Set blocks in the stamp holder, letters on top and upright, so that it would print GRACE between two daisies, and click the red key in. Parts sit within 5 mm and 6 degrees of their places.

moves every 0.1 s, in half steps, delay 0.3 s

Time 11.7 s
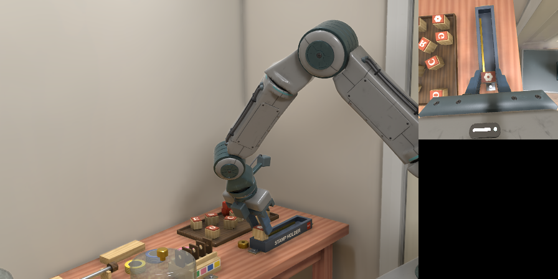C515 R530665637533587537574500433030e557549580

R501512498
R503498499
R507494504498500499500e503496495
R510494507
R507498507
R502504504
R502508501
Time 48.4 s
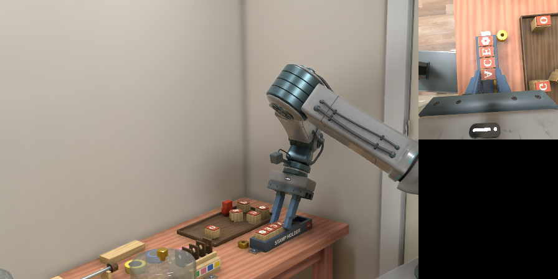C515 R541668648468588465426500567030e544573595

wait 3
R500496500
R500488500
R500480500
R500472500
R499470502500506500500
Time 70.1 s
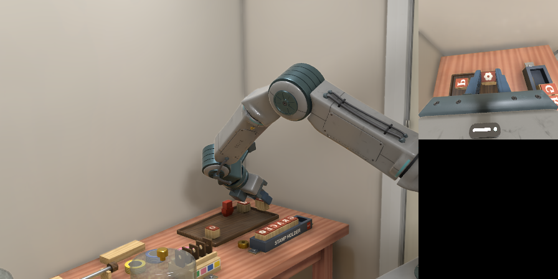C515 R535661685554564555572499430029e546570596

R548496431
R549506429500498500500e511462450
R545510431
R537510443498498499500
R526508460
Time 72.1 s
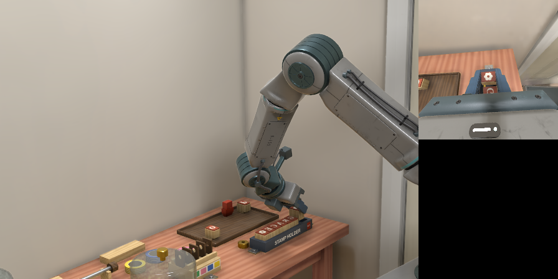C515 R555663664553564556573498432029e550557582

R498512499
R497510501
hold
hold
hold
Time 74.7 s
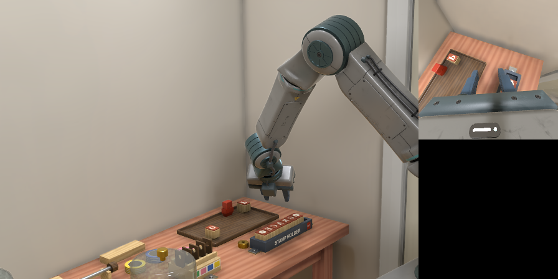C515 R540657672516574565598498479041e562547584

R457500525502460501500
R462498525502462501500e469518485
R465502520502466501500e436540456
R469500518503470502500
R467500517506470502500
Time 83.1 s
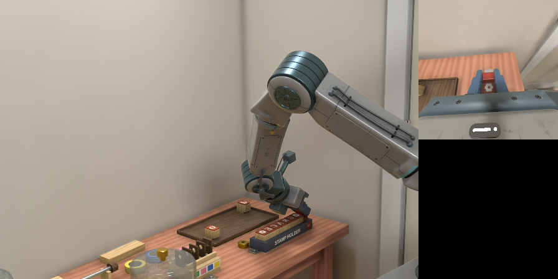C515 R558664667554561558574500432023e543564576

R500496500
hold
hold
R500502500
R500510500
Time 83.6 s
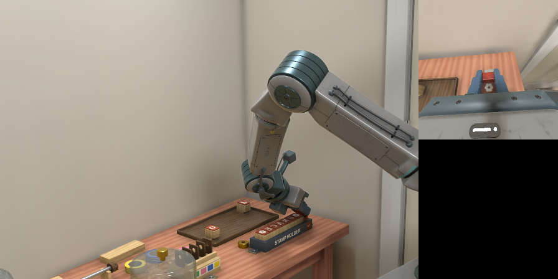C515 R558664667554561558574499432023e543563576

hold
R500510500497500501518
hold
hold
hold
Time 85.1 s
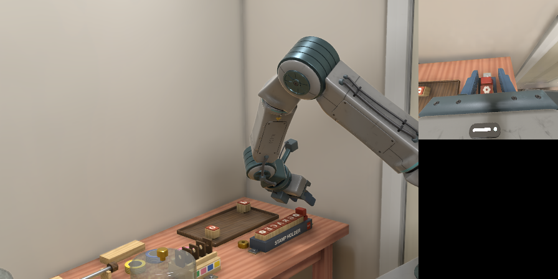C515 R560654664553562557574499433041e550554572

R549454418
R548466424e561454451
R541476434
R528486454
R519494472
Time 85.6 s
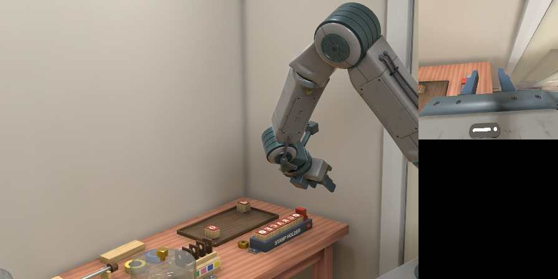C515 R571641645553563557574499433041e567538559

R509498487
hold
hold
hold
hold
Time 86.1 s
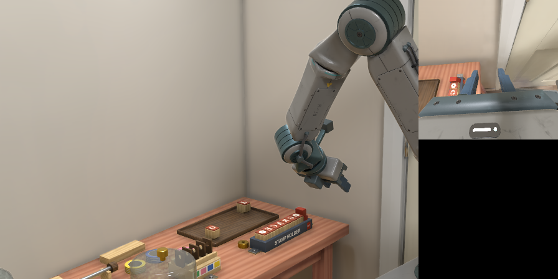C515 R576639638553562557574499433041e573535556

hold
hold
hold
hold
hold
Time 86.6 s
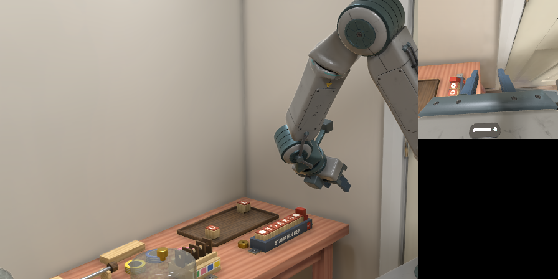C515 R576639638553562557574499433041e573535556

hold
hold
hold
hold
hold
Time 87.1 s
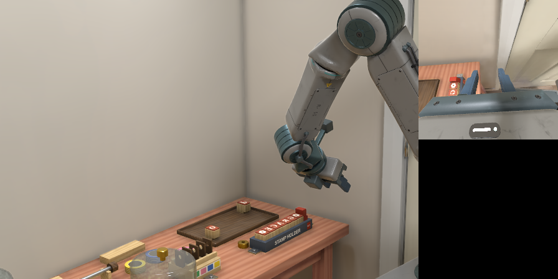C515 R576639638553562557574499433041e573535556

done
